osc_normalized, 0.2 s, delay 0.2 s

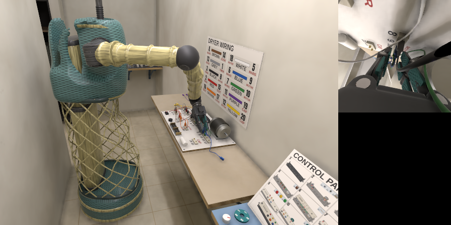R 703 -270 910, 20 -79 -58, 97 24 0, 27. Base. Camera 442 -1426 1589, 3 89 -45, 100 -2 3

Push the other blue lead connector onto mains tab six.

[-0.002, -0.009, 0.052, 0.024, 0.008, -0.041, 0.53, 0.000, 0.000, 0.000]
